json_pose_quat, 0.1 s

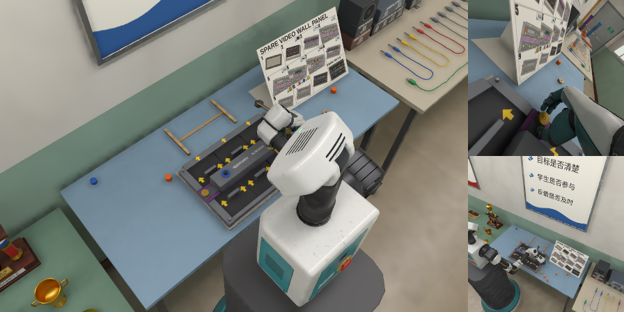R 433 -454 53, 0 1 -100, 13 -99 -1, 31, tips 13 23 124, 24 69 125, 6 70 126, -10 39 61, -22 40 54. Base. Camera -202 369 1367, 43 -37 -82, -66 -75 -1
{"arm": {"position": [0.433, -0.454, 0.053], "rotation": [0.005, -0.998, -0.066, 0.002], "gripper": 0.031, "thumb": [0.013, 0.023, 0.124], "index": [0.024, 0.069, 0.125], "middle": [0.006, 0.070, 0.126], "ring": [-0.010, 0.039, 0.061], "little": [-0.022, 0.040, 0.054]}, "base": [0.000, 0.000, 0.000]}

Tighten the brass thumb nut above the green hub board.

{"arm": {"position": [0.433, -0.454, 0.054], "rotation": [0.002, -0.978, -0.206, 0.000], "thumb": [0.014, 0.024, 0.125], "ring": [-0.010, 0.040, 0.063], "little": [-0.020, 0.038, 0.057]}}
